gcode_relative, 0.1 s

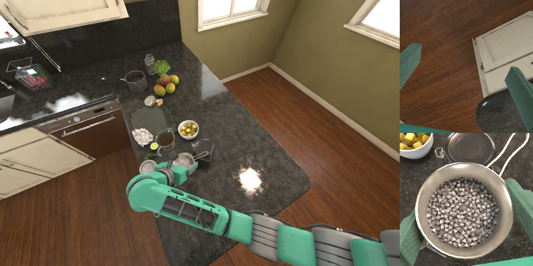R 455 -115 1139, 24 -68 -70, -80 -54 25, 88. L 274 424 1103, 2 0 -100, 63 -78 1, 104. Base. Head -37 58. Camera 255 -41 1721, 42 -32 -85, -60 -80 0

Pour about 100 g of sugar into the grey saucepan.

T1 G91 G1 X0.0 Y0.0 Z0.0 A0.0 B0.0 C0.0 S60.0
M100 (base) 18.1 -18.7 2.3
